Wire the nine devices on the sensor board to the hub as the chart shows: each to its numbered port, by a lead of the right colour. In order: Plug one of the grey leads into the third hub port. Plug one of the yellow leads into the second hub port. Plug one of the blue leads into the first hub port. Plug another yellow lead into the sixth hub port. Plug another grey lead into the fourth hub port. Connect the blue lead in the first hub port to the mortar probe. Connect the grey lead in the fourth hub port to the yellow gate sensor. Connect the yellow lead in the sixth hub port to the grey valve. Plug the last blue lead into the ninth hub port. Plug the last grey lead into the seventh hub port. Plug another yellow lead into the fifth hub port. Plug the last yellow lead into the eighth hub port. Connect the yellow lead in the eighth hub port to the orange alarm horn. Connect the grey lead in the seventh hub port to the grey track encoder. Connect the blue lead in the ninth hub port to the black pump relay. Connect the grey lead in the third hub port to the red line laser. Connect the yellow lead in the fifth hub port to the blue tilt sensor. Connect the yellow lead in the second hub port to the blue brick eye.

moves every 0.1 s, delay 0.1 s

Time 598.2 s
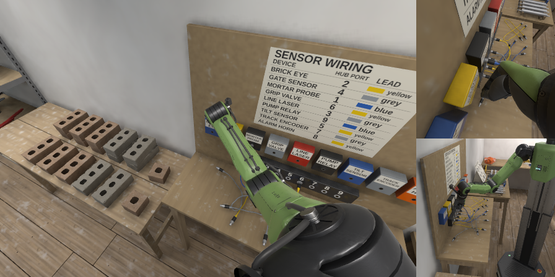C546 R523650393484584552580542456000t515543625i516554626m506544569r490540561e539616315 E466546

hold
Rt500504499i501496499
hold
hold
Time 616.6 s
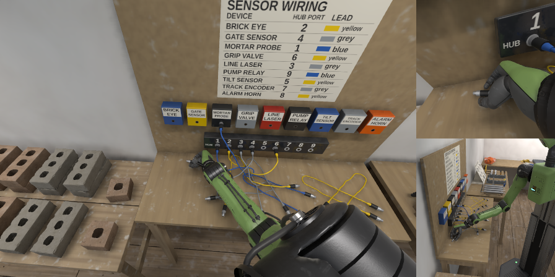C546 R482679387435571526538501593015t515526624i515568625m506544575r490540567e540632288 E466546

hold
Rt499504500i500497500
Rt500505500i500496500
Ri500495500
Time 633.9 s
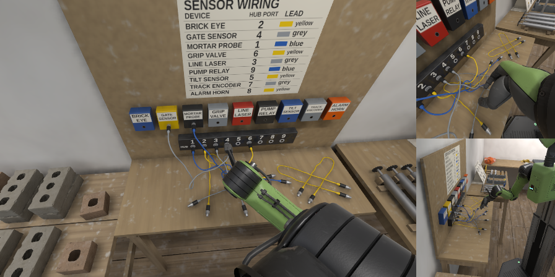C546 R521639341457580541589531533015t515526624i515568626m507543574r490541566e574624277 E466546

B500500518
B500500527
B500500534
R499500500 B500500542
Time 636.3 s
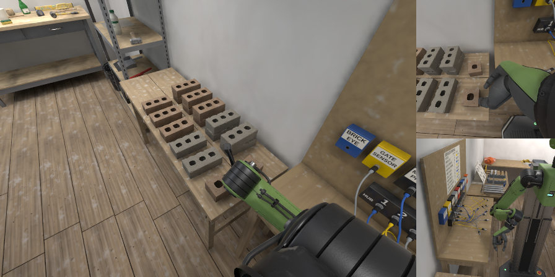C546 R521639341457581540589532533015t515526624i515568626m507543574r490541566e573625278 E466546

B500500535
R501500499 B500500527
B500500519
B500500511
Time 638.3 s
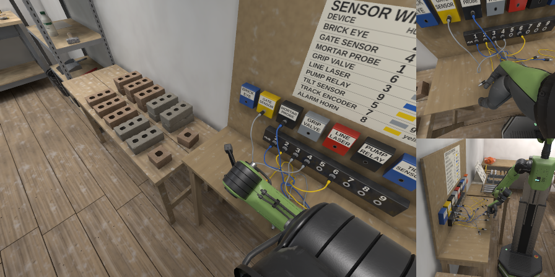C545 R521639341457580541589531533015t515526624i515568626m507543574r490541566e575624276 E466546

R497501502 B490500493
hold
hold
hold
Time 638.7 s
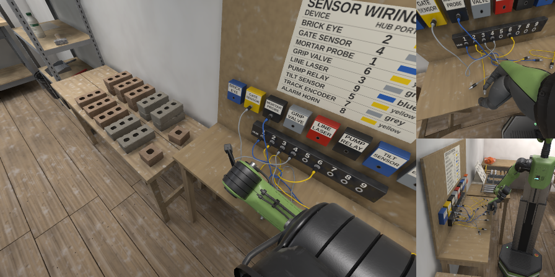C545 R521639341456580541589531533015t515526624i515568626m507543574r490541566e574625277 E466546

hold
R509502497499499496500 B500500500
R516507497498497492500
R523510497497496488500
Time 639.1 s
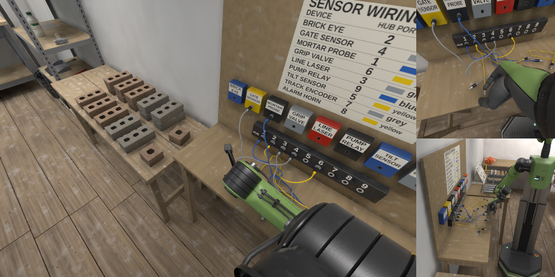C546 R524640341460583539590528534015t515526624i515568626m507543574r490541566e577623277 E466546

R529511496496495486500
R532512495495494484500
R533512495494494484500
R533512495494495484500
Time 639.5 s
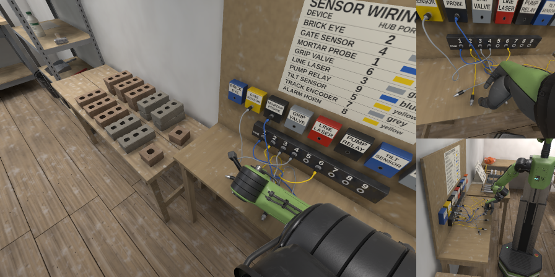C546 R535644339473591532591513539015t515526624i515568626m507543574r490541566e585617276 E466546

R533511495493495484500
R533511494492494484500
R532510494492494484500
R531510495491494485500
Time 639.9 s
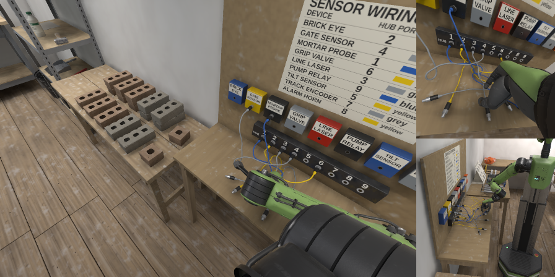C546 R550650336494597521588495546015t515526624i515568626m507543574r490541566e594608277 E466546

R530509495491494485500
R530508494490494485500
R530508494489495486500
R529509494489495486500
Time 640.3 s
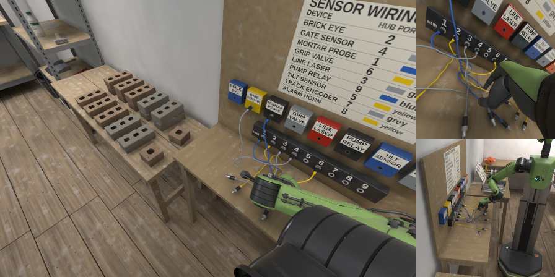C546 R564654333515599508581483556015t515526624i515568626m507543574r490541566e600601278 E466546

R528509494489494487500
R527509494488493488500
R527510495487493488500
R526512494487494489500
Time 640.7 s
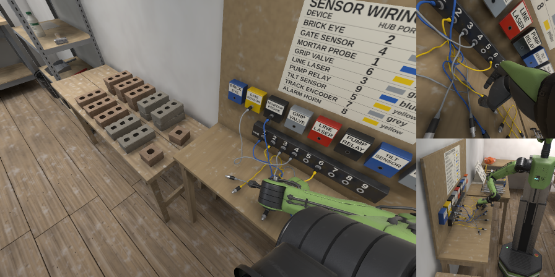C546 R577658330534594494572478566015t515526624i515568626m507543574r490541566e603597278 E466546

R525512495487493490500
R523512496486493491500
R521512498487493493500
R517512498488493494500
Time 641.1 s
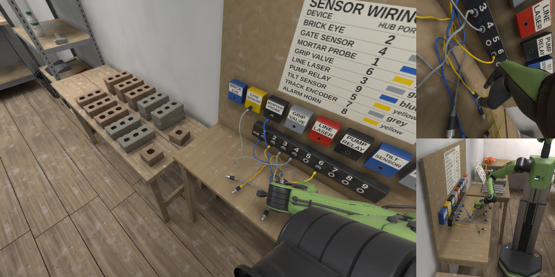C546 R589663328549585480561483577015t515526624i515568626m507543574r490541566e604595277 E466546

R514510498490494496500
R511508499492496497500
R508506499494497498500
R504503499497498499500
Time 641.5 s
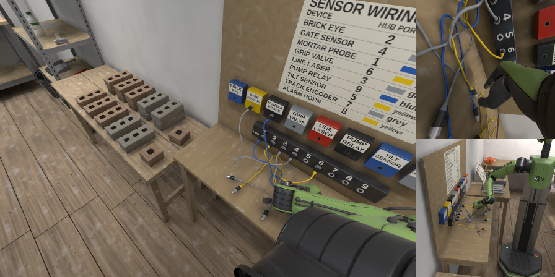C546 R596667327557577471553492584015t515526624i515568626m507543574r490541566e604595276 E466546

hold
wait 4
R499500500
hold
hold
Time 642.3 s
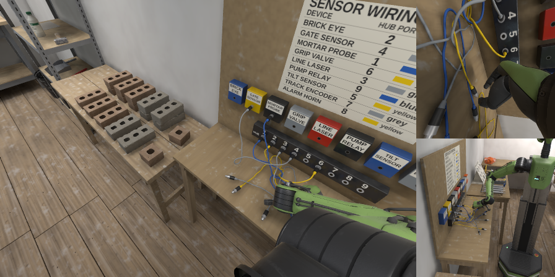C546 R597668326558576470552494585015t515526624i515568626m507543574r490541566e604595276 E466546

hold
R504506503500501500500t500497501i500503500
R509512505500502501500
R511516505499502501500t500497500
R510517503499502502500
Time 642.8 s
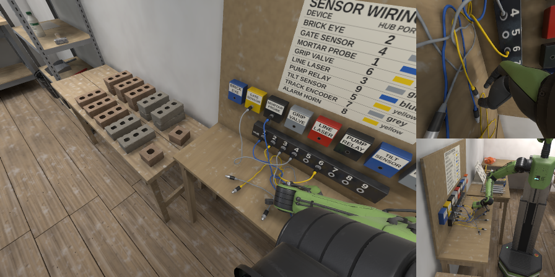C546 R599671327557576469553494585018t515524625i515570626m507543574r490541566e604597276 E466546

R507516500499501502500
R504513498499501502500
R503510498499500502500
R502508499
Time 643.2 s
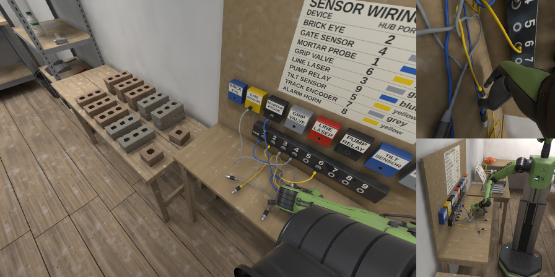C546 R602678328555577466555497583020t515522624i515571626m507543574r490541566e602600274 E466546

R501505499500500501500
R501503499
hold
Rt503500501
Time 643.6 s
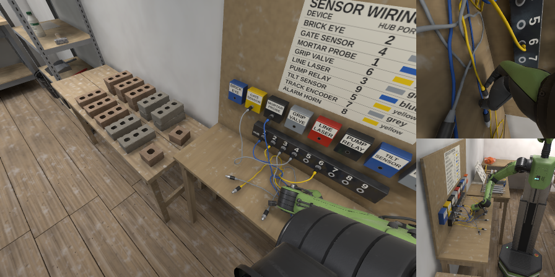C546 R603679328554577466555498583019t513523624i514571626m507543574r490541566e602601274 E466546

Rt503504501i501494500
Rt502505501
Rt503506500i501493500
Rt503507499i501491499
Rt503508499i501490499
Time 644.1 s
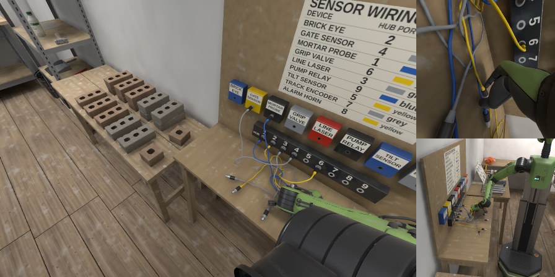C546 R603679328554577466555498583017t512525625i514571626m507543574r490541566e602601274 E466546

Ri501490499
Rt502504500i501491499
Rt501503500i501490499
Rt501504500i501490499
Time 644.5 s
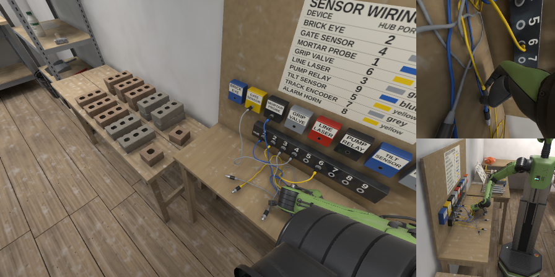C546 R603679328554577467555498583009t514531624i515567627m507543574r490541566e602600274 E466546

Rt501504500i501495499
Rt501505500
Rt501505500
Rt501506500
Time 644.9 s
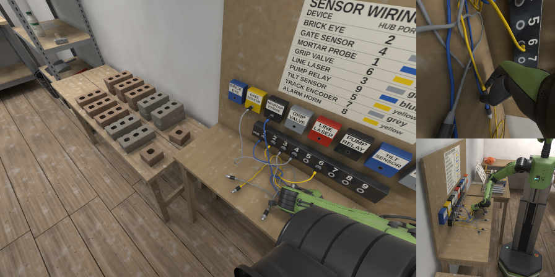C546 R603679328554577467555498583006t514534625i515566627m507543574r490541566e602600274 E466546

Rt502506500
Rt502507500
Rt502509499
Rt502510499
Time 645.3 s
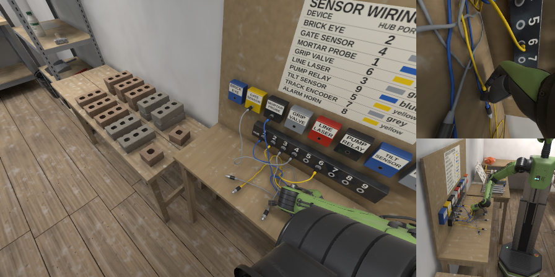C546 R603679328554577467555498583003t513536626i515566627m507543574r490541566e602600274 E466546

hold
Rt503510497i502487497
Rt503522492i504474492m500500498r500500498
Rt505532486i506465486m500500497r500500497
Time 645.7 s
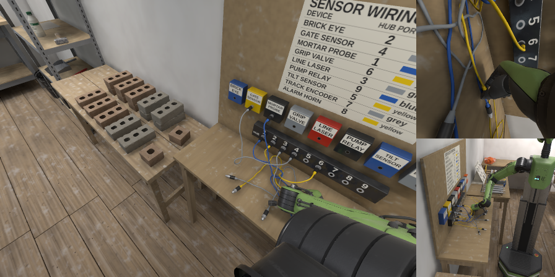C546 R603679328554577467555498583000t513540626i515567627m507543574r490541566e602600274 E466546

Rt505533485i507463485m500500497
R500503498i507464485m500500497r500500497
R500499498500500500500m500500497r500500497
R500495498500500499500m500500497
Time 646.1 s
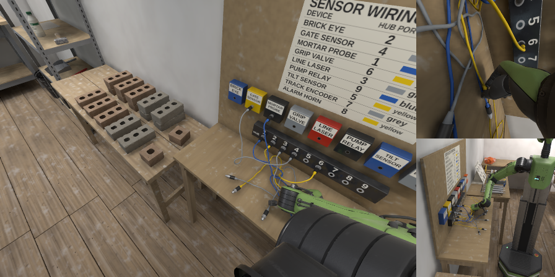C546 R603679328554577467555498583000t513542625i515564627m507544570r490541562e602600274 E466546

R500490499501500498500t505529487i506469487m500500497r500501497
R499487499501499497500t503515494i503486494m500500497
R499487500501499497500t503511496i502489496m500500497r500501497
R499490500m500500497
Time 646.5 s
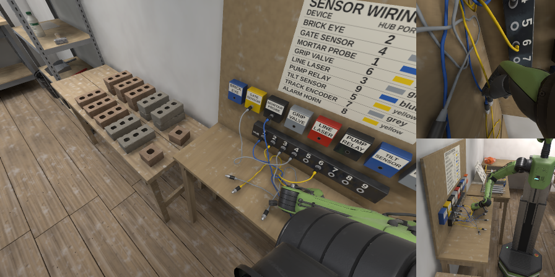C546 R603675327557576468554495584000t514547624i517556625m507544566r490542558e604597275 E466546

R499494500m500500497r500501498
R500497500500500499500m500501498
hold
Rm500501499
